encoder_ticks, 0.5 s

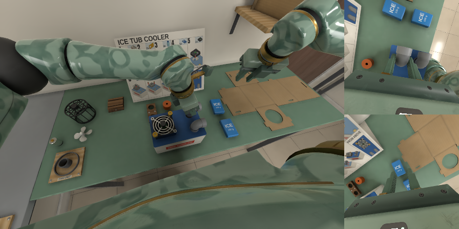R joints 116 85 -100 134 -136 106 38, 405 -381 214, 31 -12 -94, -39 -92 -1, 30. L joints 103 -3 -99 97 -111 71 -11, 366 -160 153, -1 -35 -94, -100 3 0, 31. Torso joints 298. Base. Camera 148 -19 518, 50 -15 -85, -28 -96 0
3368,3020,908,3569,502,3250,2479,30,3215,2018,927,3156,791,2860,1925,31,298,0,0,2048

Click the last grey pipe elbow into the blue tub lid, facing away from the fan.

3368,3020,908,3569,502,3250,2479,30,3202,2016,915,3153,779,2848,1931,0,298,0,0,2048
